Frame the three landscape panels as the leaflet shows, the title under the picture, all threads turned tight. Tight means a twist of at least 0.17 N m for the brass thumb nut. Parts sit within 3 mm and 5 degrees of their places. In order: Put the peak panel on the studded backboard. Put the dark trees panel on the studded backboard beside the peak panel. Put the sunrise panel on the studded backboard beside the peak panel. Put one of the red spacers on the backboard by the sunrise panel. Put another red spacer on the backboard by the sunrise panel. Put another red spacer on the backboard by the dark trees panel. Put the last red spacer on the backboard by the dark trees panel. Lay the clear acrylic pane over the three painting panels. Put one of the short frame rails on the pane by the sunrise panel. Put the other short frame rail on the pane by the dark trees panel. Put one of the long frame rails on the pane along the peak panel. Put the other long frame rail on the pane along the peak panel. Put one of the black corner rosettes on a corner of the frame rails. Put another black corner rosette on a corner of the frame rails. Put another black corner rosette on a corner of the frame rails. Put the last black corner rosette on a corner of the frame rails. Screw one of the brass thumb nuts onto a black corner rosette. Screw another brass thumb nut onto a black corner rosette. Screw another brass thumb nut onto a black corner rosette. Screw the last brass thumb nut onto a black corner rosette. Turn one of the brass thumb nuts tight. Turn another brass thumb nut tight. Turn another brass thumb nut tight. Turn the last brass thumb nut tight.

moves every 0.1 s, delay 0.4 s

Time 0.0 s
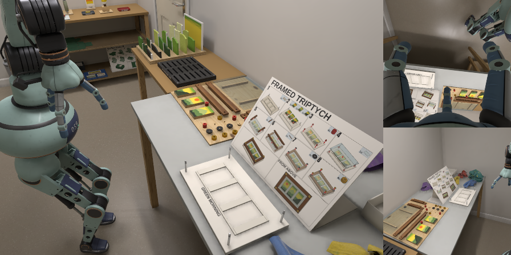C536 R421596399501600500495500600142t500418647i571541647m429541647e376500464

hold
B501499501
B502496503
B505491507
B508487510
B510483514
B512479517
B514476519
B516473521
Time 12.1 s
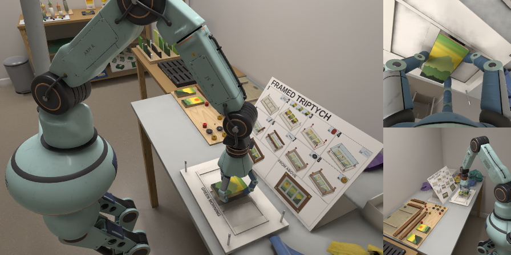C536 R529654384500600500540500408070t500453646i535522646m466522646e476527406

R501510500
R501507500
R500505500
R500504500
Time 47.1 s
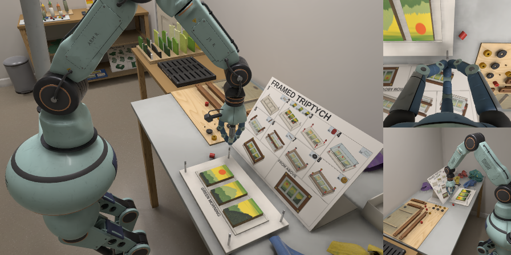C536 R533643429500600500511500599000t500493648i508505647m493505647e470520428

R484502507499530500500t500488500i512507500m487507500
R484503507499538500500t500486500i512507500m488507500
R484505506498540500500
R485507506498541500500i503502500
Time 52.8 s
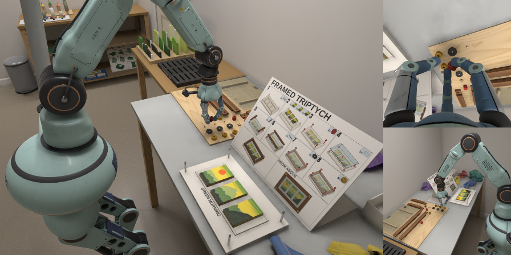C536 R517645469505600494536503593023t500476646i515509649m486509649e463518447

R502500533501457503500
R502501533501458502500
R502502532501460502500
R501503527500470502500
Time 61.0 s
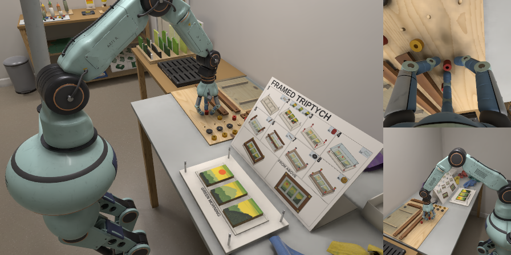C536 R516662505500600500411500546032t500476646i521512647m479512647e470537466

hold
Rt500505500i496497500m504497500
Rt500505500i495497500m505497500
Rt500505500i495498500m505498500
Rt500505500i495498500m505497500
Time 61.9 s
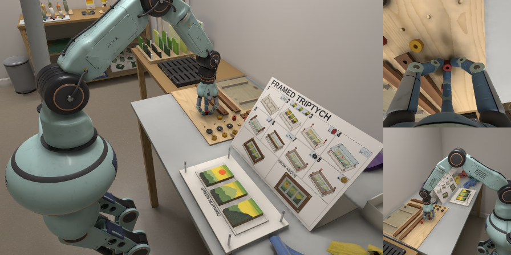C536 R516662505500600500411500546016t500485647i514508647m486508647e470537466

R500498500i489494494m511494494
R501488497500502501500
R502478493500504501500m510494495
R504472480500507500500
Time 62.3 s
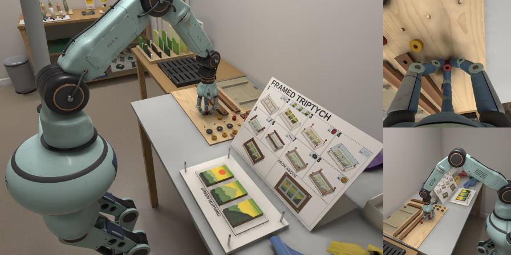C536 R516662505500600500411500546013t500486647i513507647m488507647e470537466

R507471466500510500500
R510476457500512500500
R511482454500513500500
R510487453500513500500
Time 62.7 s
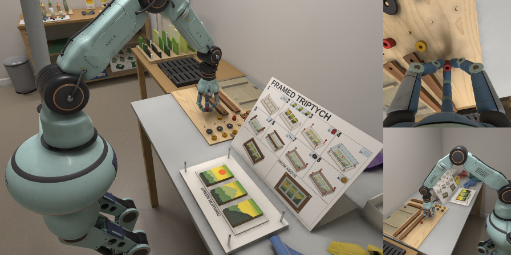C536 R517656503500600500413500550013t500486646i512507646m488507646e469534464

R510490452499513500500
R511492451499513500500
R511493450499512501500
R511495451500512501500
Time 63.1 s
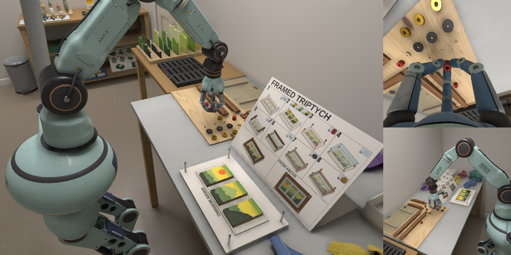C536 R521646484500600501424499565013t500486646i512507646m488507646e467524453

R511496451500513500500
R511497451499512500500
R511499452499512500500
R510501455499512500500
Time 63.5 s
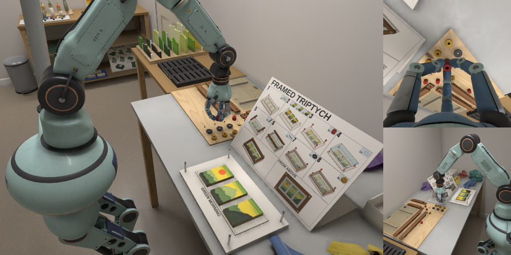C536 R525642462500600501438499578013t500486646i512507646m488507646e467520443

R508502461499510500500
R506502472499506500500
R505503482499503499500
R503503491
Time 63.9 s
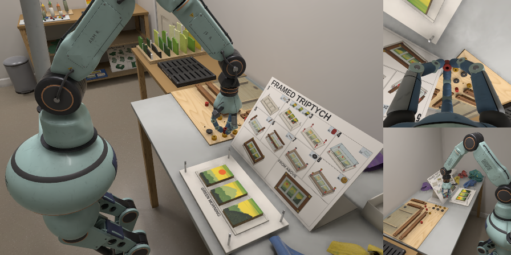C536 R530642440500600501454499589013t500486646i512507646m488507646e468519433

R500502497
hold
R500500500
hold
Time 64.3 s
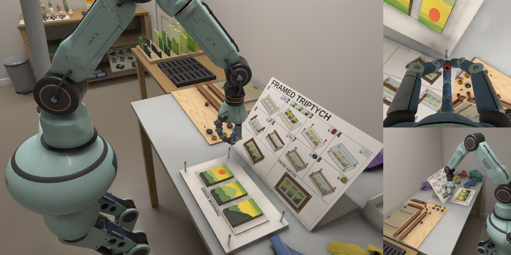C536 R533643429500600500462500592013t500486646i512507646m488507646e470520428

hold
R500504500i490493494
R499509500501500501500
R499510500
R500508500
R500508501
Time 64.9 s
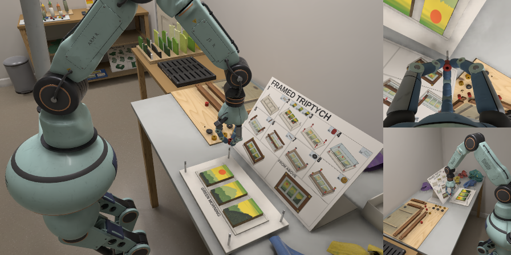C536 R533643429500600500462500592013t500486646i512507646m488507646e470520427

R500509501
R500510500
R500509500
R500506500
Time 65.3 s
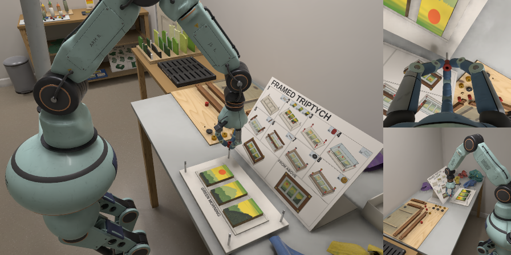C536 R532647429499600501462499592013t500486646i513507646m488507646e473522427

R500503500
hold
hold
hold
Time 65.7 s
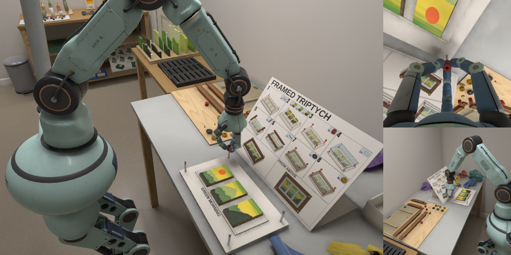C536 R533651429499600501462499592013t500486646i513507646m488507646e475524427

R500506500
R500512500
R500516500
R500516500
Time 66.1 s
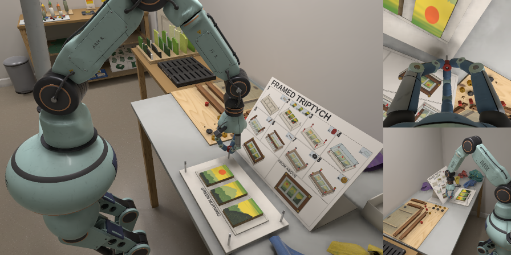C536 R533652429500600501462499592013t500486646i513507646m488507646e475525427

R499513500
R500509500
R500505500i491494495m509494495
hold
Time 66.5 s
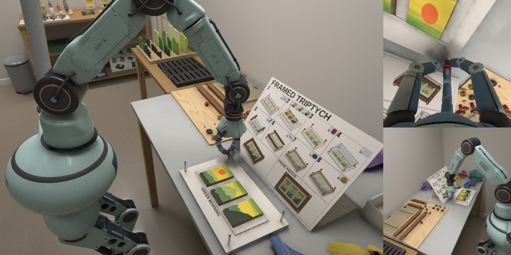C536 R533657429499600501462499592013t500486646i513507646m488507646e477527428

hold
Rt500506497i493496496m507495496
Rt500502499i498498499m502498499
Rt500499500i501500500m499501500
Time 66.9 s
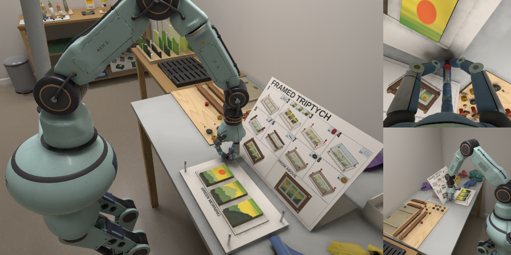C536 R533660429500600501462499592013t500486646i513507646m488507646e479530428

Rt500497500i503502500m497502500
Rt500495500i504503500m496503500
Rt500494500i505503500m495503500
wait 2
R500499500
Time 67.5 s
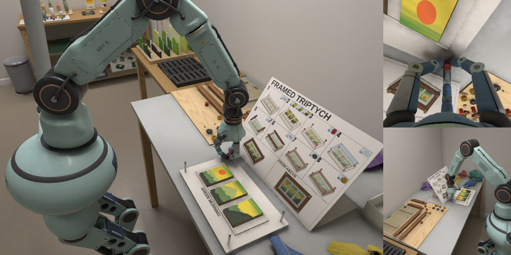C536 R533660429500600501462499592018t500483646i515508646m485508646e479530428

R500491500
R500482500
R500475500
R500472500
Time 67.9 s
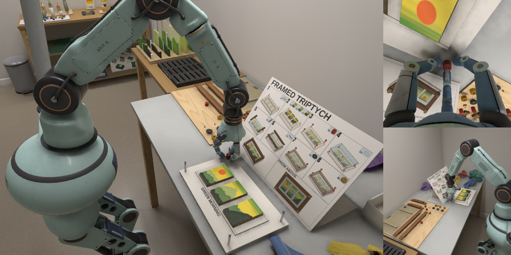C536 R533660429500600501462499592028t500478646i519511646m481511647e479530428

R500477500
R500484500
R500492500
hold
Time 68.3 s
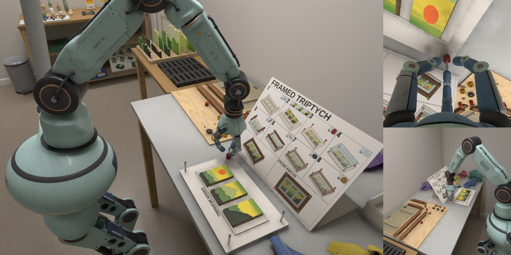C536 R532652429500600501462499592028t500478646i519511646m481511647e476525428

hold
R496498511500502500500t500498500i502501500m498501500
R492496524500504500500
R491496537500507499500
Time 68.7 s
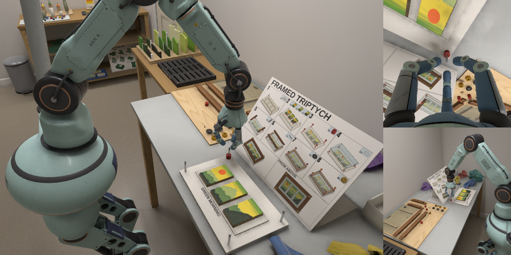C536 R532646429500600501462499592028t500478646i519511646m481511647e472521427

R492498546500509500500
R496499551500510500500
R503500551500511500500
R510502551500511500500
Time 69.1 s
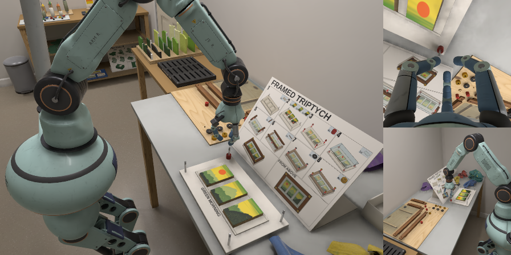C536 R530645436500600501466499594031t500476646i521511646m480512647e471520430

R515504548501510500500
R522505545501510500500
R528506542500511500500
R534509538500511500500
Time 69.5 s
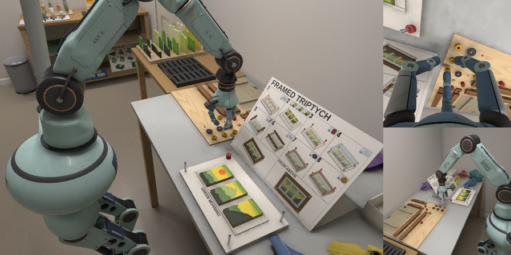C536 R530644458500600500481500598032t500476646i521512647m479512647e469521439

R537511533501510500500
R537514526501510499500
R535516520501509499500
R526516512501506499500
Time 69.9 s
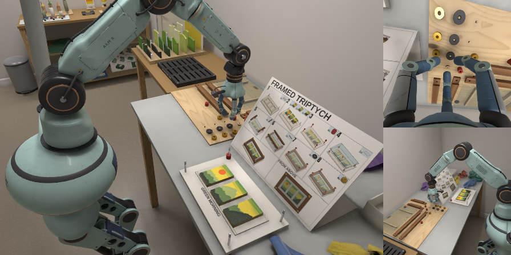C536 R541646478500600500497500600032t500476646i521512647m479512647e475531449

R516514506500503499500
R507509502500501499500
R502504501
hold
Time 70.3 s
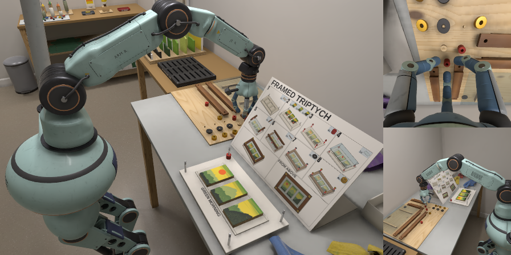C536 R556653489499600500511500599032t500476646i521512647m479512647e485550455

hold
R500505500
R500509499
R500512499
R500512500
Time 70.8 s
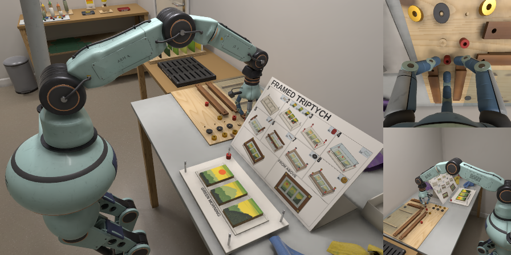C536 R559656490500600500513500599032t500476646i521512647m479512647e487557456

R500509500
R500505500
hold
hold
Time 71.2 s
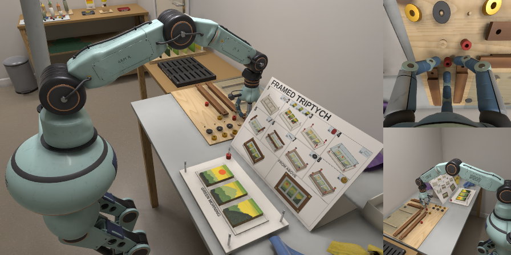C536 R559659489500600500513500599032t500476646i521512647m479512647e488558457

hold
Rt500505500i496498500m505498500
hold
Rt500505500i496498500m505498500
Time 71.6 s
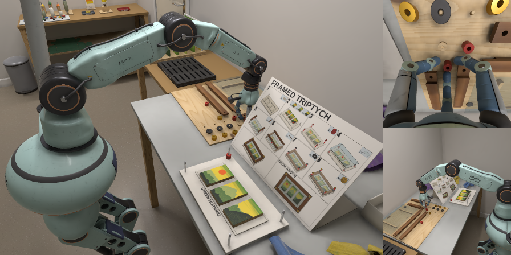C536 R559662489500600500513500599032t500476646i521512647m479512647e488560457

Rt500505500i496498500m505497500
Rt500505500i496498500m504497500
Rt500505500i496498500m504497500
Rt500505500i495498500m505497500
Rt500500499i499499499m502499499
